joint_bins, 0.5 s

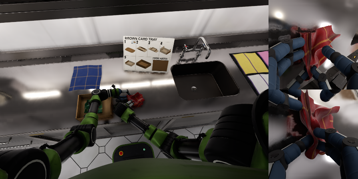R joints -44 -1 84 -12 -69 106, 464 -35 38, 56 -53 -64, 17 -68 71, 0, tips 0 -7 143, 12 9 146, -12 8 145. L joints -4 15 50 91 -77 71, 531 -15 45, 4 -71 -70, 17 -69 71, 28, tips 0 23 145, 12 -22 146, -12 -22 146. Torso joints 840. Base. Camera 99 -9 928, 48 -7 -88, -15 -99 0

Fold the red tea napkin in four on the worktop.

141 128 146 147 100 114 0 128 128 128 128 128 128 128 128 128 136 119 155 119 124 144 56 128 128 128 128 128 128 128 128 128 128 128 128 128
